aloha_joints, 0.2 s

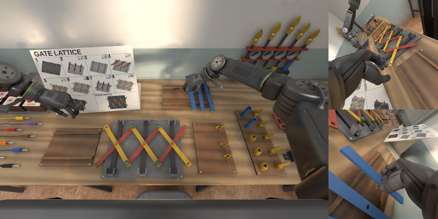R joints 75 31 -94 58 122 -52 -84, 616 -135 60, 18 1 -98, -3 100 0, 15, tips 13 25 104, 20 53 106, 5 54 105, -8 34 51, -17 33 47. L joints 98 82 -112 98 127 -69 -85, 414 362 150, 0 0 -100, 0 100 0, 20, tips 13 -23 104, 20 -56 105, 6 -56 105, -8 -34 56, -18 -33 50. Torso joints 738. Base. Head 0 55. Camera 127 1 597, 57 0 -82, 0 -100 0
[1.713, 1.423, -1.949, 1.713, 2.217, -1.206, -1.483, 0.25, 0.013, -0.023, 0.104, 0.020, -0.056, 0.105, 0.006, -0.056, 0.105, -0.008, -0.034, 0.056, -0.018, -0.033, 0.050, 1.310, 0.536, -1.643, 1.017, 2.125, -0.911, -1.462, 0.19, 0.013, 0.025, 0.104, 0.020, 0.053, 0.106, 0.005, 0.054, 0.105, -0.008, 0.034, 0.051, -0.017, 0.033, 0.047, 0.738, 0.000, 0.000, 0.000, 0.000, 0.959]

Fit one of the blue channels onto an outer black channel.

[1.713, 1.423, -1.949, 1.712, 2.217, -1.205, -1.484, 0.25, 0.013, -0.023, 0.104, 0.020, -0.056, 0.105, 0.006, -0.056, 0.105, -0.008, -0.034, 0.056, -0.017, -0.033, 0.050, 1.395, 0.617, -1.777, 1.384, 2.014, -0.728, -1.168, 0.00, 0.014, 0.040, 0.100, 0.019, 0.045, 0.104, 0.005, 0.047, 0.102, -0.008, 0.034, 0.051, -0.017, 0.033, 0.045, 0.738, 0.000, 0.000, 0.000, 0.001, 0.958]
